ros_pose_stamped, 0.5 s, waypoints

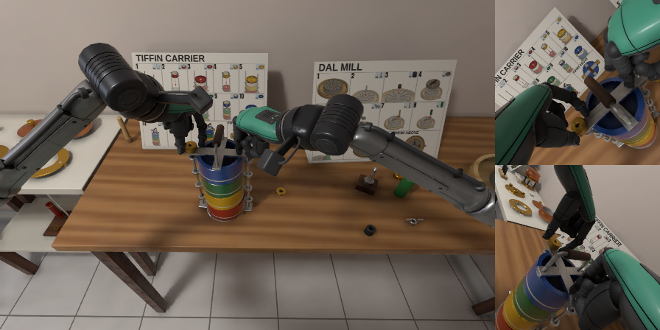R 472 12 212, 25 26 -93, 66 66 36, 0, tips 21 44 80, 17 51 125, 6 44 74, -10 40 66, -22 38 60. L 481 119 219, 1 0 -100, -97 26 -1, 4, tips -2 -35 125, 31 -65 126, 6 -44 70, -9 -41 62, -22 -40 56. Base. Head 0 42. Camera 110 0 543, 70 0 -72, 0 -100 0
right_pose: {position: {x: 0.4724, y: 0.0122, z: 0.2123}, orientation: {x: 0.374, y: 0.909, z: 0.170, w: 0.069}}
right_gripper: {position: 0.0000}
right_thumb: {thumb_x: 0.0211, thumb_y: 0.0439, thumb_z: 0.0803}
right_index: {index_x: 0.0167, index_y: 0.0507, index_z: 0.1253}
right_middle: {middle_x: 0.0060, middle_y: 0.0438, middle_z: 0.0742}
right_ring: {ring_x: -0.0100, ring_y: 0.0398, ring_z: 0.0661}
right_little: {little_x: -0.0223, little_y: 0.0383, little_z: 0.0601}
left_pose: {position: {x: 0.4809, y: 0.1188, z: 0.2188}, orientation: {x: -0.610, y: 0.792, z: -0.004, w: 0.001}}
left_gripper: {position: 0.0037}
left_thumb: {thumb_x: -0.0016, thumb_y: -0.0355, thumb_z: 0.1246}
left_index: {index_x: 0.0311, index_y: -0.0647, index_z: 0.1258}
left_middle: {middle_x: 0.0062, middle_y: -0.0437, middle_z: 0.0698}
left_ring: {ring_x: -0.0094, ring_y: -0.0410, ring_z: 0.0622}
left_little: {little_x: -0.0216, little_y: -0.0401, little_z: 0.0562}
base: {forward: 0.0000, left: 0.0000, turn_left: 0.000}
head: {pan: 0.000, tilt: 0.734}

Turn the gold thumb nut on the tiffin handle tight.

right_pose: {position: {x: 0.4732, y: 0.0102, z: 0.2009}, orientation: {x: 0.375, y: 0.911, z: 0.160, w: 0.065}}
right_thumb: {thumb_x: 0.0215, thumb_y: 0.0441, thumb_z: 0.0801}
right_index: {index_x: 0.0167, index_y: 0.0490, index_z: 0.1244}
right_middle: {middle_x: 0.0060, middle_y: 0.0437, middle_z: 0.0745}
right_ring: {ring_x: -0.0099, ring_y: 0.0399, ring_z: 0.0660}
right_little: {little_x: -0.0224, little_y: 0.0382, little_z: 0.0609}
left_pose: {position: {x: 0.4822, y: 0.1184, z: 0.2181}, orientation: {x: -0.610, y: 0.793, z: -0.004, w: 0.001}}
left_gripper: {position: 0.0101}
left_thumb: {thumb_x: 0.0172, thumb_y: -0.0322, thumb_z: 0.1229}
left_index: {index_x: 0.0153, index_y: -0.0680, index_z: 0.1249}
left_middle: {middle_x: 0.0063, middle_y: -0.0435, middle_z: 0.0700}
left_ring: {ring_x: -0.0094, ring_y: -0.0410, ring_z: 0.0615}
left_little: {little_x: -0.0214, little_y: -0.0402, little_z: 0.0562}
base: {forward: -0.0002, left: -0.0001, turn_left: 0.000}
